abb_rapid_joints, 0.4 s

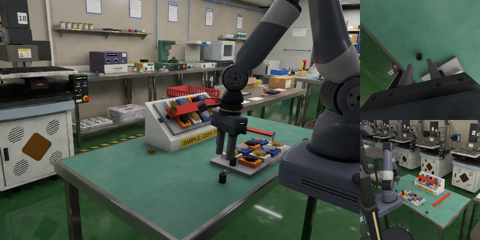R joints -40 29 117 4 30 -35, 304 217 93, 2 6 -100, 95 -31 0, 38. Torso joints 527. Base. Camera -129 871 404, 66 -70 -27, -72 -69 3
MoveAbsJ [-40.3,29.5,117.3,3.9,29.8,-34.9], vmax, fine, tool0;
g_MoveTo 38.0;
Set_torso [526.6];
Set_base [0.0,0.0,0.0];

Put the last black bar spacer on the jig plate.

MoveAbsJ [-42.4,36.8,114.9,-0.2,28.2,-29.0], vmax, fine, tool0;
Set_base [0.1,0.0,0.0];
